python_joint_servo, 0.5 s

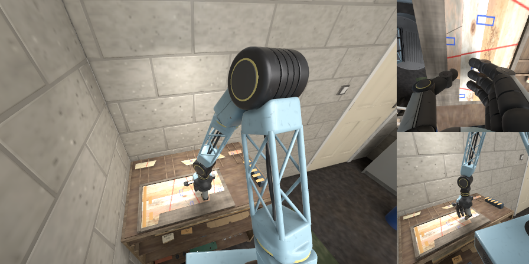R joints -8 27 13 137 -33 13 39, 497 152 82, 10 2 -99, 97 20 10, 21, tips 0 -23 176, 30 21 178, 0 21 178, -30 21 178. Torso joints 572. Base. Camera 26 199 886, 79 -4 -61, -5 -100 0
arm.servo_j([-0.144, 0.479, 0.224, 2.387, -0.571, 0.219, 0.686])
arm.gripper.move(0.021)
arm.move_thumb(0.000, -0.023, 0.176)
arm.move_index(0.030, 0.021, 0.178)
arm.move_middle(0.000, 0.021, 0.178)
arm.move_ring(-0.030, 0.021, 0.178)
torso.move(0.572)
base.move(0.000, 0.000, 0.000)

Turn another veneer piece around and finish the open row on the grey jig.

arm.servo_j([0.109, 0.581, 0.239, 2.135, -0.320, 0.388, 0.175])
arm.move_index(0.030, 0.022, 0.178)
arm.move_middle(0.000, 0.022, 0.178)
arm.move_ring(-0.030, 0.022, 0.178)
